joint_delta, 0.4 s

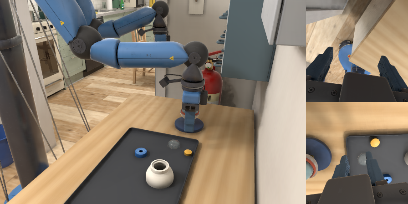R joints 13 25 67 0 -93 1, 574 -331 84, 0 0 -100, -25 -97 0, 36. L joints -11 16 96 0 -113 11, 516 129 169, 0 0 -100, 0 -100 0, 94. Torso joints 758. Base. Camera 421 -995 473, 5 91 -42, 100 -6 0

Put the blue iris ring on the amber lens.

R552516409501577505500 L501500500500500499500 B500500500
